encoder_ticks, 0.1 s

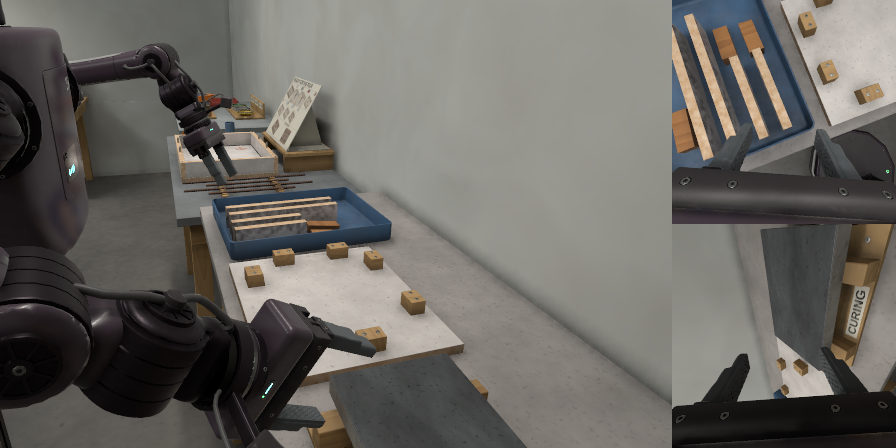R joints 47 128 -85 137 5 7 2, 392 -371 171, 78 30 -55, -57 0 -82, 78. L joints 104 110 -95 130 -72 4 -93, 381 384 170, 42 -20 -88, -42 -91 0, 69. Torso joints 763. Base. Camera 259 -733 490, 31 88 -37, 95 -33 2
2580,3500,1076,3611,2108,2130,2069,78,3231,3304,973,3529,1232,2093,986,69,763,0,0,2048

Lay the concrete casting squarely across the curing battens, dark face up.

done
